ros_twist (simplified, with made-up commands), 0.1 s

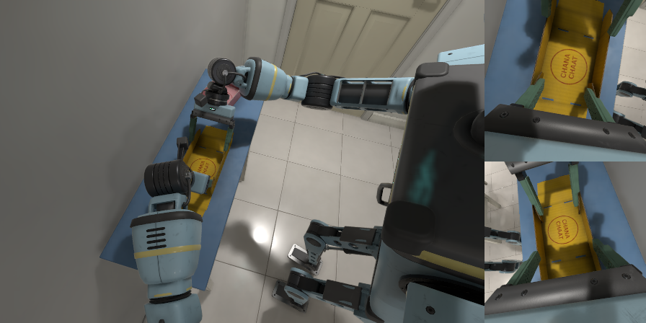R 571 -30 57, -13 58 -80, 97 23 1, 101. L 543 86 31, 11 -46 -88, -97 -23 0, 77. Base. Camera 313 307 635, 20 -48 -85, -87 -48 7

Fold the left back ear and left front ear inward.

right_twist: {linear: {x: 0.000, y: 0.000, z: -0.010}, angular: {x: 0.00, y: 0.00, z: 0.00}}
right_gripper: {position: 0.100}
left_twist: {linear: {x: -0.013, y: 0.044, z: 0.005}, angular: {x: 0.13, y: 0.04, z: 0.00}}
left_gripper: {position: 0.071}
cmd_vel: {linear: {x: 0.000, y: 0.000}, angular: {z: 0.00}}
